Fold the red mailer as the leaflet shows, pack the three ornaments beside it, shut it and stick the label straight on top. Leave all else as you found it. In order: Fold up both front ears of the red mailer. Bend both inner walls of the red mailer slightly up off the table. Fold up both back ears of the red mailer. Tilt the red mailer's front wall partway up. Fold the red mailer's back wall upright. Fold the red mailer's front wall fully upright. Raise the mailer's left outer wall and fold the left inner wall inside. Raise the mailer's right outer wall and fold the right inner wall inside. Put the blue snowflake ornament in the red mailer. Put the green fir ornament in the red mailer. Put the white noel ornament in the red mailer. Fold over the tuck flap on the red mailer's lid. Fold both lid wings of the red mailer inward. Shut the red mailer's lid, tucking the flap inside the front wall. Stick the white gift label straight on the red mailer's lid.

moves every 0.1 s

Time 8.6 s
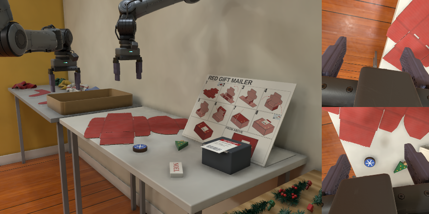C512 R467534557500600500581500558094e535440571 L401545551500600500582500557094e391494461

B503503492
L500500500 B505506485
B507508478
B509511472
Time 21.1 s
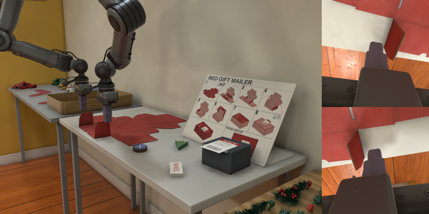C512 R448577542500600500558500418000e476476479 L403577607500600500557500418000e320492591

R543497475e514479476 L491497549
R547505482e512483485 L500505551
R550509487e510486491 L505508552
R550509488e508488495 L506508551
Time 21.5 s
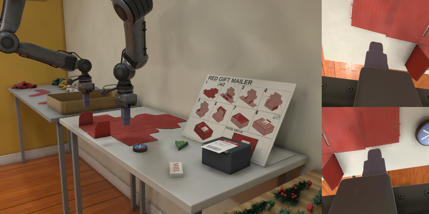C512 R469579534500600500558500418000e482468472 L403579629500600500557500418000e327494586

R549509488e507490497 L505510551
R547512488e506493500 L505513548
R536524490 L505523537
R523533494 L503532524
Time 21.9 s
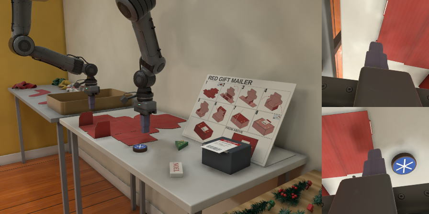C512 R487587530500600500558500418000e484466473 L405587647500600500557500418000e339497594

R509524497 L499523512
L499507504
hold
hold
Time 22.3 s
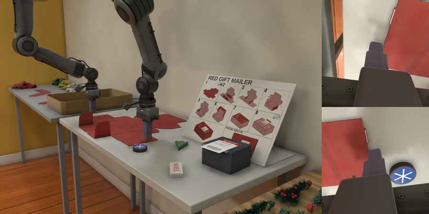C512 R489591529500600500558500418000e482468475 L405591649500600500557500418000e341498598

hold
hold
R495507496500503500500 L505507502500502500500
R491513493500505500500 L510513503500504500500
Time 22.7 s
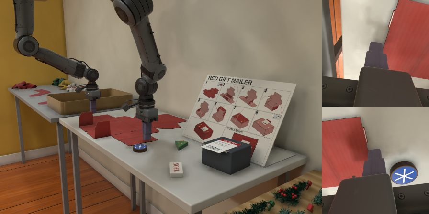C512 R487593528500600500555500417000e482469475 L406593650500600500556500417000e342498599

R493513495 L508513503500503500500
R498509500 L503509500
R498505503 L502504497
R496502504 L502501495
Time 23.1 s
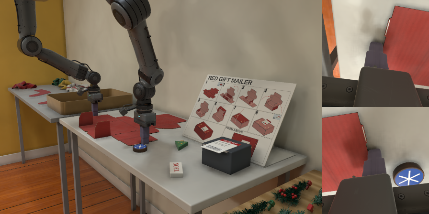C512 R486596528500600500554500416000e480471476 L408596649500600500554500416000e345498602

R498500503 L502500496
R499499502
R499494502 L501494498
R498488503 L502489498
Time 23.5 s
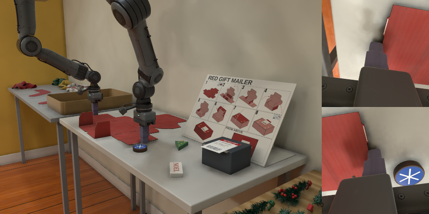C512 R485595529500600500554500416000e480471476 L408594649500600500554501416000e345498601

R498485504 L502487497
R497485506 L503485495
R496484508e506493497 L505483493
R494482510e506493498 L506483491
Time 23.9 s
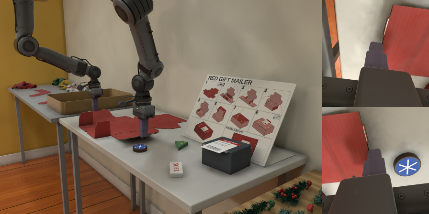C512 R485588530500600499554499416000e482468474 L409588648499600501554501416000e342498599

R493482513e504495499 L507483488
R491483514e503497501 L509484486
R490485516 L509486485
R493488514 L509489488
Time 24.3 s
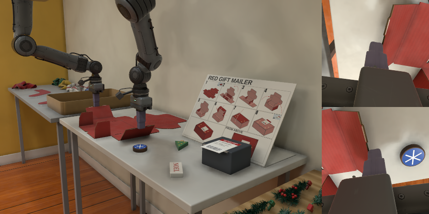C512 R481581535500600499554499416000e483467474 L412581643499600501554501416000e341498596

R508495503 L505496507
R526502493 L504503526
R536505502 L518505530
R535506518 L532505523
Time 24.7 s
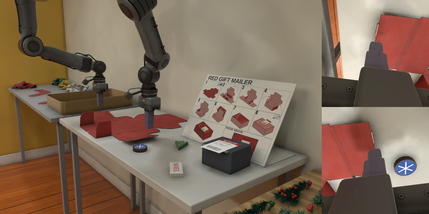C512 R492582536500600500554500416000e485466475 L418582652500600500554500416000e347498600

R527505533 L540505512
R516505539 L541505499
R505505541e500507543 L540505486
R498506541 L537505480
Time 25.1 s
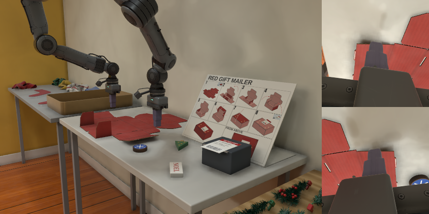C512 R498584553499600500554501416000e485469492 L436584650500600500554500416000e361497608

R496515535 L530514481
R496523525 L520523486
R497516513 L510517492
R499505504
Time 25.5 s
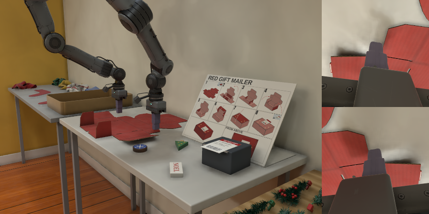C512 R497591562500600500554500416000e481473507 L443591646500600500554500416000e371494610

hold
hold
R502507502 L502507502500501500500
R504513503 L505513503
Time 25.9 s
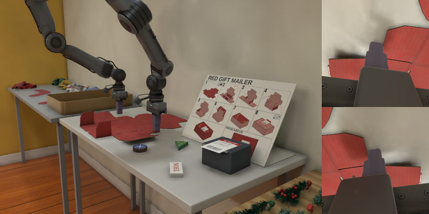C512 R497593562500600500554500416000e480474508 L444593646500600500554500416000e372494610

R503512503 L504512503
R501508502 L502508500
R498505503 L502505496
R497502506 L504501495
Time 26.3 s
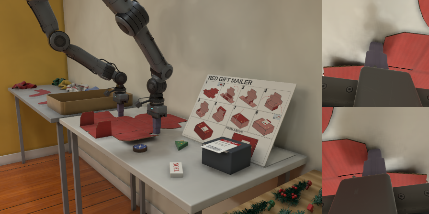C512 R497596564500600500554500416000e477475513 L445596645500600500554500416000e377492612

L503500496
R499499502 L501499498
R498494502 L501495497
R498489503 L502490497
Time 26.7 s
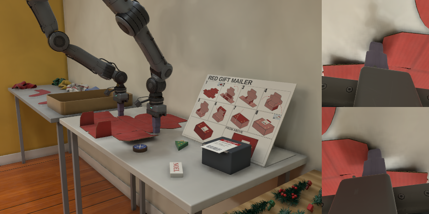C512 R497595564500600500554500416000e477475513 L446595645500600500554501416000e376493612

R498486505 L503487496
R497485506 L503485495
R495483509 L505483492
R493481511 L506482490
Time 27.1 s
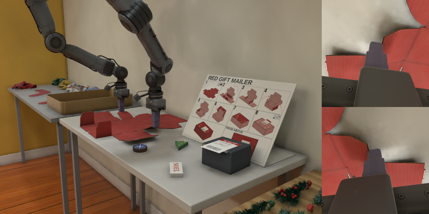C512 R496589565500600499554499416000e480473509 L446589644499600501554501416000e373494609

R491481515 L508482486
R491484514e505495501 L508485487
R500494499e506495494 L499494502
R511506483 L489506517
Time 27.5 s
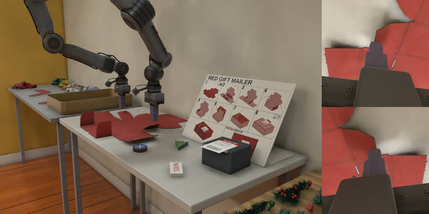C512 R495584567500600500554500416000e483471508 L447583642499600500554501416000e371495607

R511525481 L488525517
R505538492 L494538508
R499529501 L499528501
R496509505 L503509496
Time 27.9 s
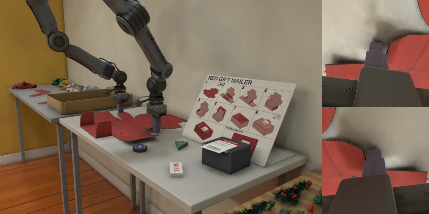C512 R497595564499600500554501416000e478475512 L445595645500600500554500416000e376493612

R498493505 L505494493
R498485504 L503485494
R497482505 L503482495
R495483507 L505483493
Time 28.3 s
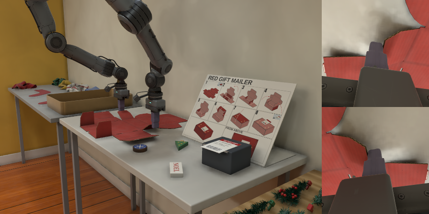C512 R496590566500600500554500416000e480474509 L447590643500600500554500416000e373494609

R494483511 L507483490
R492484514 L509483487
R488486519 L512486481
R484489524e498498516 L515490476
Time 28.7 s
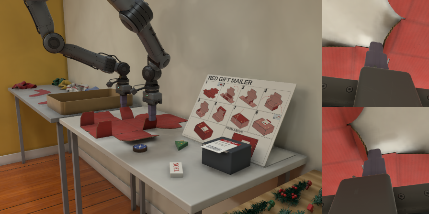C512 R491583573500600500554500416000e481473510 L452582636500600500553500415000e372495606

R483497527e494500524 L516497473
R483505528e488503528 L517505474
R484512524 L515512476
R488516519 L512516481
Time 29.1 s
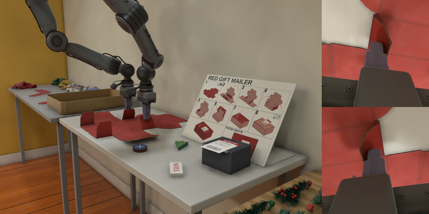C512 R485584584500600500554500416000e476473522 L458584626500600500554500416000e378493603

R493512510 L506511489
L501504496
L500501499
hold
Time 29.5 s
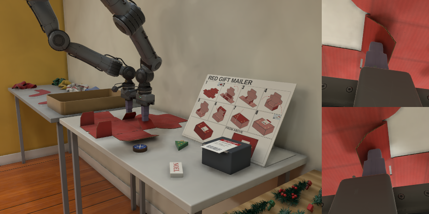C512 R483587586500600500554500416000e473474526 L460587623500600500554500416000e381492603

hold
R497509503 L502508496
R495517507 L504516493
R495517507 L503517494
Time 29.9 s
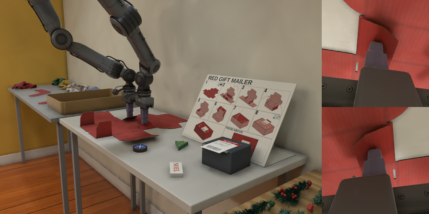C512 R482592588500600500554500416000e469475530 L461592621500600500554500416000e384491603

R498512503 L501513498
R500506501 L501507499
R501500499 L500500500
R504487494 L497486506
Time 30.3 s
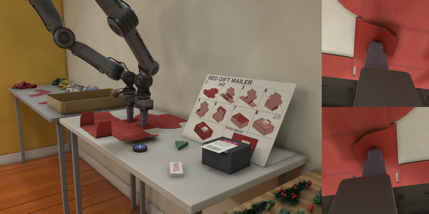C512 R481593588500600500554501416000e466475533 L461593621500600500554500416000e387489604

R508473488 L493473512
R511467484 L490468515
R511466483 L489467516
R511468483e523488471 L489468518
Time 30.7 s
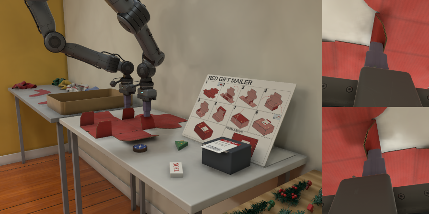C512 R486579581500600500554500416000e478473518 L457579628500600500554500416000e376494603

R509471482500499500510 L489471516500499500500
R498482484500493500509 L489483500499495500500
R486495487499485500517 L488496480498490499500
R479501488499482500500 L489502469498488499500
